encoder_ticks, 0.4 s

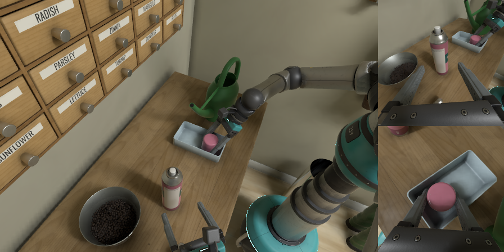R joints 57 22 -71 101 -133 70 24, 456 73 24, 38 41 -83, 74 -67 1, 56. L joints -2 56 28 89 -74 77 -59, 421 379 138, 61 -63 -47, -72 -70 0, 80. Torso joints 220. Camera 364 577 691, 22 -62 -75, -91 -41 8
2697,2298,1245,3199,531,2842,2326,56,2027,2683,2361,3065,1208,2928,1382,80,220

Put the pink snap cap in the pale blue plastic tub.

2694,2299,1244,3199,529,2839,2326,67,2027,2683,2360,3064,1208,2928,1382,80,220
